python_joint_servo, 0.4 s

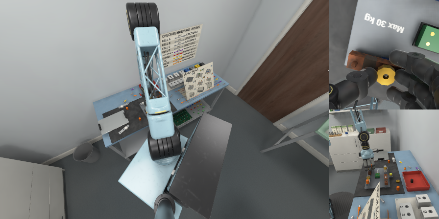R joints 48 42 4 130 -22 8 82, 397 -332 84, 0 -1 -100, -26 -97 1, 23, tips 0 -22 175, 30 15 177, 0 25 179, -30 15 177. Torso joints 628. Base. Camera -25 140 968, 28 -50 -82, -87 -49 0
arm.servo_j([0.842, 0.731, 0.074, 2.274, -0.390, 0.144, 1.435])
arm.gripper.move(0.023)
arm.move_thumb(0.000, -0.022, 0.175)
arm.move_index(0.030, 0.015, 0.177)
arm.move_middle(0.000, 0.025, 0.179)
arm.move_ring(-0.030, 0.015, 0.177)
torso.move(0.628)
base.move(0.000, 0.000, 0.000)

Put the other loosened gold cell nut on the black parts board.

arm.servo_j([0.957, 0.740, 0.194, 2.274, -0.776, 0.187, 0.881])
arm.gripper.move(0.008)
arm.move_thumb(0.000, -0.015, 0.173)
arm.move_middle(0.000, 0.017, 0.176)
